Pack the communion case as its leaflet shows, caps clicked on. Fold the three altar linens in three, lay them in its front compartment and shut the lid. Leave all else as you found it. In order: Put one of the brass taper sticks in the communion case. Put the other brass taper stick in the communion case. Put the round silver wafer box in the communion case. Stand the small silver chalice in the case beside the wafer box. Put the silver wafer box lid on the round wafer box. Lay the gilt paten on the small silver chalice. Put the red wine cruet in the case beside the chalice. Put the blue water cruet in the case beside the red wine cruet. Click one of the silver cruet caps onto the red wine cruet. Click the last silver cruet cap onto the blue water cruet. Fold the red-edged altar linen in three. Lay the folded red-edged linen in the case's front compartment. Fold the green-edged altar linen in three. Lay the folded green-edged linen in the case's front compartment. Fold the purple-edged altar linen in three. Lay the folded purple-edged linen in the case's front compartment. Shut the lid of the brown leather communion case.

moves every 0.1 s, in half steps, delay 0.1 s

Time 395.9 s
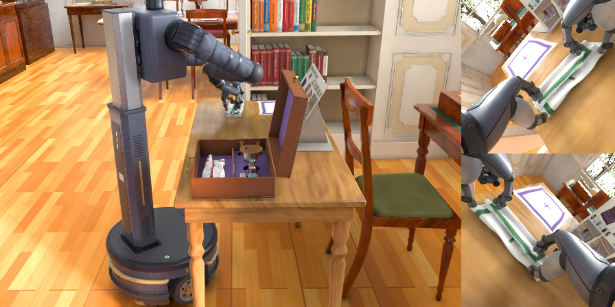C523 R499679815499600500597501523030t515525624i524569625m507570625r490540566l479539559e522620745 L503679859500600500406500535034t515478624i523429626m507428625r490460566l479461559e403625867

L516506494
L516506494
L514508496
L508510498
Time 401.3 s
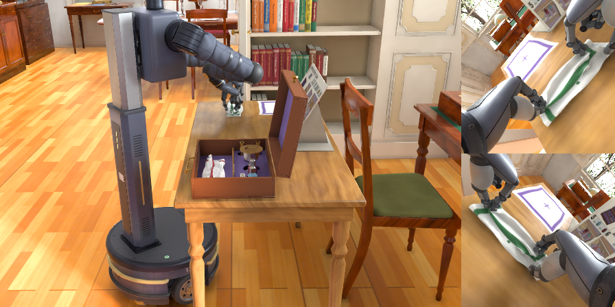C523 R499679815499600500597501523030t515525624i524569625m507570625r490540566l479539559e522620745 L505680858500600500406500535000t514462625i524451625m506449626r490457556l478458551e404626866

L482494502
L482498502
L484502502
L486504500
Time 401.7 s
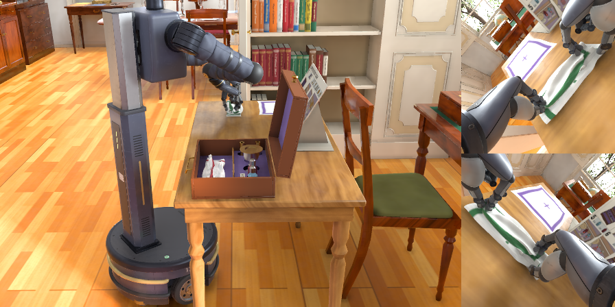C523 R499679815499600500597501523030t515525624i524569625m507570625r490540566l479539559e522620745 L501679859500600500406500535000t514461625i524451625m506449626r490457556l478458551e400625867

L486504500
L488504500
L494502500
L496500500
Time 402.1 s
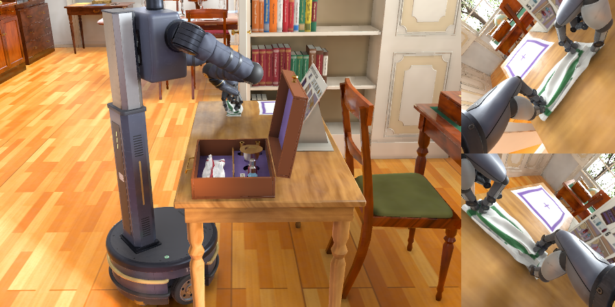C523 R499679815499600500597501523030t515525624i524569625m507570625r490540566l479539559e522620745 L498680859500600500406500535000t514461625i524451625m506449626r490457556l478458551e398625867

hold
L500500500
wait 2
L500498500t501487496i498505498m499504498r500500501
L498496500t501499498i501491501m500494499r500501504l500500502
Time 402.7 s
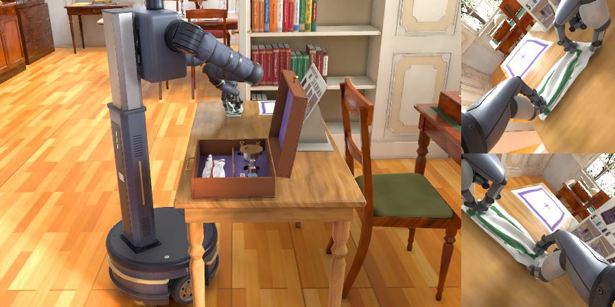C523 R499679815499600500597501523030t515525624i524569625m507570625r490540566l479539559e522620745 L498680859500600500406500535000t514461625i524451625m506449626r490457556l478458551e397625868

L498496500t501513499i501482501m500483500r500502508l501503505
L498496500t501517499i500478500m500482500r500501505l501503507
L498496500t500516500i500483498m500485500
L498496500i499491499m500493500r500500502l500500504
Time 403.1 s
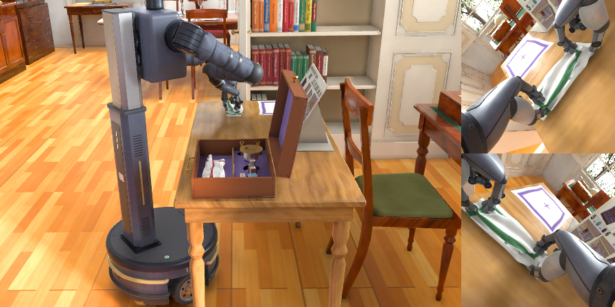C523 R499679815499600500597501523030t515525624i524569625m507570625r490540566l479539559e522620745 L497679859500600500406500535027t515474624i524433626m506432625r490459562l479461557e397625868

L498496500l500500502
L498496500r500500502
L500496500r500500502
L500494500
